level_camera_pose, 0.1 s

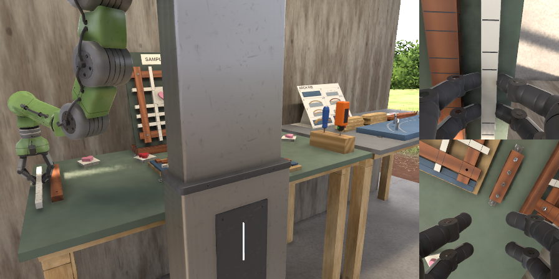R 114 108 1338, 0 100 0, -82 0 57, 35, tips 18 -25 146, 18 25 146, -18 25 146, -18 -26 146. L -599 337 881, -1 100 0, -86 -1 -51, 10, tips 18 12 146, 18 -13 146, -18 -13 145, -18 13 145. Base. Camera 1210, -1 24 97, 100 3 0
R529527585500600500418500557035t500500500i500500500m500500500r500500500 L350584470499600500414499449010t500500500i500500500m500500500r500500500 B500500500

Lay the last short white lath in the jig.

R529527584500600500418500557034 L354577473499600500414499449000t500481490i500527485m500527486r500473485
